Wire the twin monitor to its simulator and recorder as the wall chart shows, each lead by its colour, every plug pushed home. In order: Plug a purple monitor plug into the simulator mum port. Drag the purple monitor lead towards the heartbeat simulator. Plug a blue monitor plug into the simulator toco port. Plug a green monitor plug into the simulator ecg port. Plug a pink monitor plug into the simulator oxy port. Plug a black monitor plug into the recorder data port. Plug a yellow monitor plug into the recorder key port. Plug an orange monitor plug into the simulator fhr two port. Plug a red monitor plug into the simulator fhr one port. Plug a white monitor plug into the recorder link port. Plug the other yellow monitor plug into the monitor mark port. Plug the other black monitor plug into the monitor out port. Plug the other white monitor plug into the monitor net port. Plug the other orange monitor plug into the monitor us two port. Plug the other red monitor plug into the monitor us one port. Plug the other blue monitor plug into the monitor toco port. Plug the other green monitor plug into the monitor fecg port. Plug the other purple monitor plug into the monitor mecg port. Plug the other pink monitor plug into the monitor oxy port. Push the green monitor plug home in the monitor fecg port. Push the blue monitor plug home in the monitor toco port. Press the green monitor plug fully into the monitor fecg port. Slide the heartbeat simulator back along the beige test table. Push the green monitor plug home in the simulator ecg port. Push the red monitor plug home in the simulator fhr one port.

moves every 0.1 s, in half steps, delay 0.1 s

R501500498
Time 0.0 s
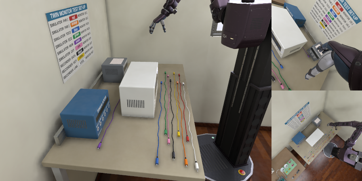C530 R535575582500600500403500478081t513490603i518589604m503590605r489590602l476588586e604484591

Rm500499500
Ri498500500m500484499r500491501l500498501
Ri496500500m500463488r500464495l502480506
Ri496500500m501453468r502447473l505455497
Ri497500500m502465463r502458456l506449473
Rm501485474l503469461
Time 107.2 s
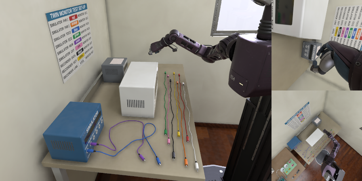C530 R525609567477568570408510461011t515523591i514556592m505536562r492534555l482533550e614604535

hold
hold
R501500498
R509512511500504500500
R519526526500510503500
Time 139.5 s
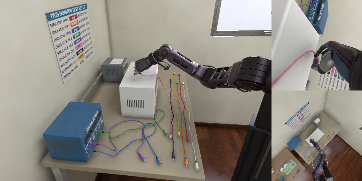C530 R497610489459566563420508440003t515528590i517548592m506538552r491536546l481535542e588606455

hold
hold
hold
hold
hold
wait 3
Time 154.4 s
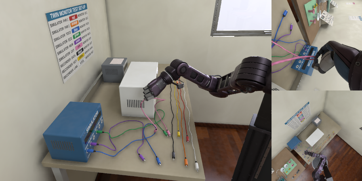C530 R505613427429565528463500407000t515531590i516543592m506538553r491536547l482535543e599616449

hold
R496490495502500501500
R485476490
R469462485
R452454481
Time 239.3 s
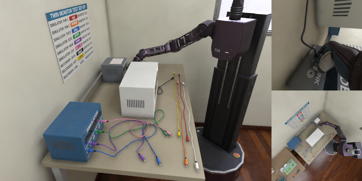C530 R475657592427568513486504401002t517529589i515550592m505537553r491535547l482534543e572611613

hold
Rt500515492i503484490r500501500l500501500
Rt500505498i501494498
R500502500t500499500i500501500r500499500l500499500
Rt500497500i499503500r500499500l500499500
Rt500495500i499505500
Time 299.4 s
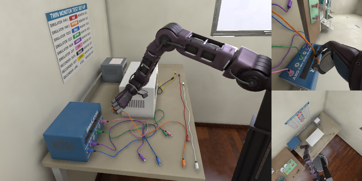C530 R468631428426567507485495401003t514528590i517548592m506538552r491536546l481536542e533545427

Re528504540
Re528506537
Re528510537
Re528514537
Re527516534
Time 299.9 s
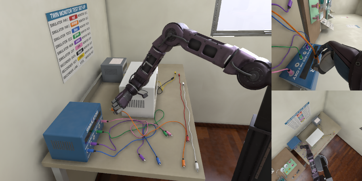C530 R468631428426567507485495401003t514528590i517548592m506538552r491536546l481536542e540547437

Re527516531
Re527520531
Re527524531
Re526524529
Re526524526
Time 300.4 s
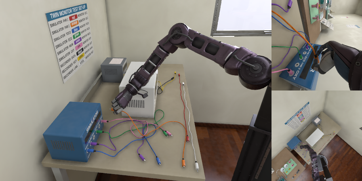C530 R468631428426567507485495401003t514528590i517548592m506538552r491536546l481536542e547552446

Re523526523
Rt502508496m500500501e522526521
Re521530519
Re520528517
Re515526513
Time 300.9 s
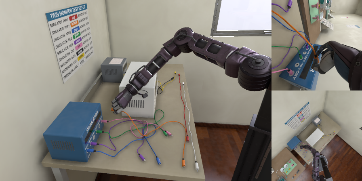C530 R468631428426567507485495401003t515528590i517548592m506538553r491536546l481536542e554559452

Re516524512
Re515524510
hold
hold
hold
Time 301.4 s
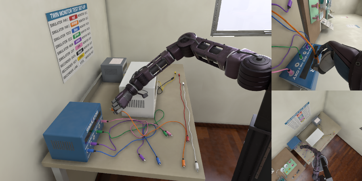C530 R468631428426567508485495401003t515528590i517548592m506538553r491536546l481536542e557563454

R507504507498510496500
R517508522496522492500
R525512535495534489500
R528516544495542487500
R529518545495544487500
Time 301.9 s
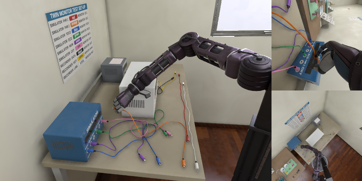C530 R472633434433572518468494406003t515528590i517548592m506538553r491536546l481536542e562563456

R527516541495542487500t502511495i501489493
R522512535495534489500t502510496i500490494
R517508524497524493500t502511495i501490493
R509504511501512496500t501510496i502491494m500500499
Rt501509496i502492495
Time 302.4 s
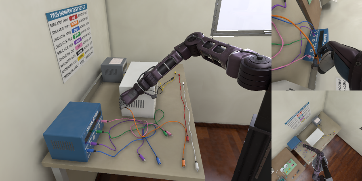C530 R478637444447578533441494420003t516528590i516548591m506538553r491536546l481536542e567564459

R500500497500500500500
hold
R501498498500500500500
hold
hold
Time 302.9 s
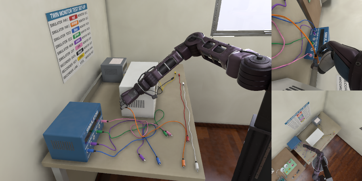C530 R478637444448579533440495420003t516528590i517548591m506538552r491536546l481536542e567564458

hold
hold
R501500496
hold
hold
R500498497
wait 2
B500500501
B497498509
B493495522
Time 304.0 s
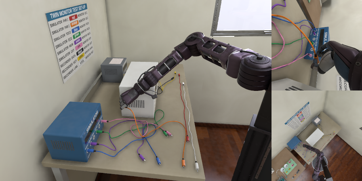C530 R477637443448579533441495420003t516528590i517548591m506538552r491536546l481536542e566564458

B489491537
B486487550
B483484561
R500500497 B481483570
B480482574
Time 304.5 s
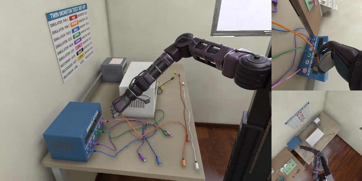C530 R466637422443579523457495410003t516528590i517548591m506538552r491536546l481536542e550564453

B479481576
B479481573
B481483567
B484485558
B487489547
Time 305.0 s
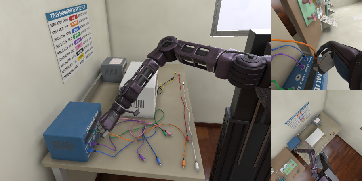C530 R458637391439579507481495402003t516528590i517548591m506538552r491536546l481536542e531564442

B490492534
B495496519
hold
Rt500508496m500500501
hold
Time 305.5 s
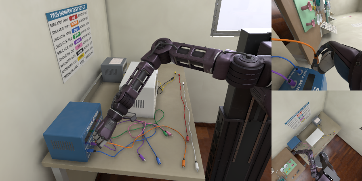C530 R457637382438579503488495401003t516528590i517548591m506538552r491536546l481536542e527564439

hold
hold
R501504516
R501508533
R501512550
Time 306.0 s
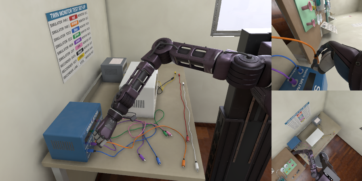C530 R457638386438579503488495401003t516528590i517548591m506538553r491536546l481536542e528564440

R500514559
R500514562
R500516562
R500516562
R502516563
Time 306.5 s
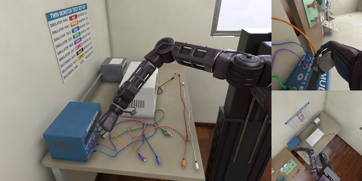C530 R457642402438579503488494401003t516528590i517548591m506538553r491536546l481536542e532565444

R502514563
R500514562
R500516562
R500516562
R500516562
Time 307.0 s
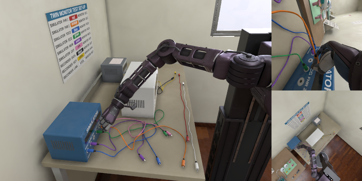C530 R456647419438579503488494401003t516528590i517548591m506538553r491536546l481536542e534568446

R500516559
R500528544
R500542527
R499544512
R500536503t500510496i501490494
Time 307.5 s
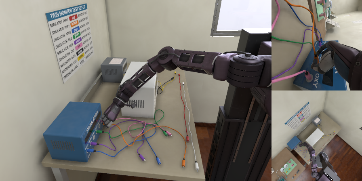C530 R456655429438579503488494401003t516528590i517548591m506538553r491536546l481536542e534577445

R503518500t500509496i501491494
hold
hold
R502498497
hold
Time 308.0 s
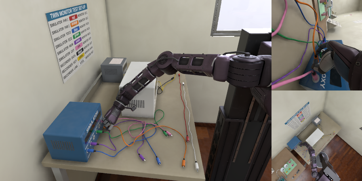C530 R456658429438579503488495401002t515528590i519548591m506538553r491536546l481536542e533580445

R500498497500504503500
R496496499501508506500
R492494501503510507500
R492496501503510510500
R491498499501508508500
